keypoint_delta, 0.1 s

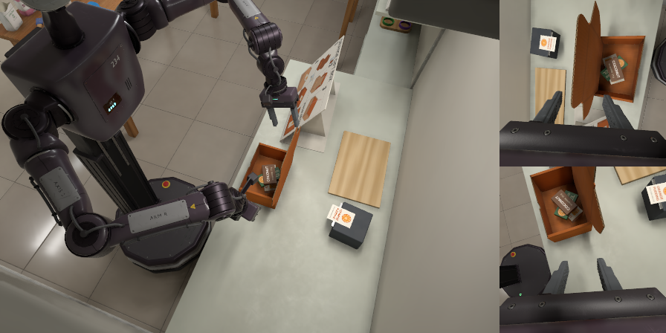R -14 983 449, 25 90 36, 83 0 -56, 46. L 109 880 702, 27 92 -29, -87 36 33, 65. Base. Camera 1996, -1 86 52, 100 1 0

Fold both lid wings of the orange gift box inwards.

R540488523499501499499501499 L503509496496500506497503505 B500500500
